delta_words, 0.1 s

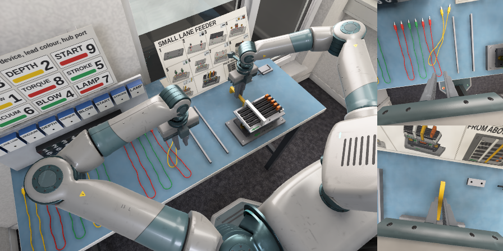R 212 871 714, 0 100 0, 87 0 49, 13. L -58 737 375, 0 100 0, 87 0 50, 22. Base. Camera 1775, -4 85 52, 100 4 0

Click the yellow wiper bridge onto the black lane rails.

R right 1 up 47 near 1 close 13 L right 0 B500500500
